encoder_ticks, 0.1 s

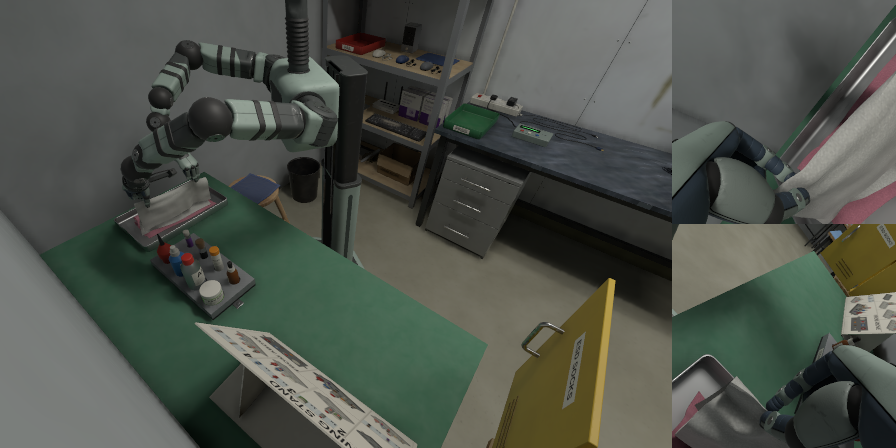R joints 103 21 66 91 41 -38 -126, 435 -3 126, 0 0 -100, -48 88 0, 0, tips 12 32 103, 14 43 104, 5 38 52, -9 36 47. L joints 113 20 37 82 8 -21 -73, 586 77 124, 1 0 -100, -48 88 0, 0, tips 13 -31 103, 14 -43 104, 5 -38 53, -8 -36 47. Torso joints 745. Base. Camera 356 1017 801, -30 -67 -68, -93 37 4
3223,2284,2798,3084,2509,1621,618,0,12,32,103,14,43,104,5,38,52,-9,36,47,3337,2276,2470,2976,2137,1808,1223,0,13,-31,103,14,-43,104,5,-38,53,-8,-36,47,745,0,0,2048

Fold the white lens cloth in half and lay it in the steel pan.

3216,2280,2793,3080,2503,1627,614,0,14,41,100,15,37,102,5,37,53,-9,36,47,3328,2275,2466,2975,2131,1814,1219,0,14,-39,101,16,-36,101,5,-37,53,-8,-35,48,745,0,0,2048
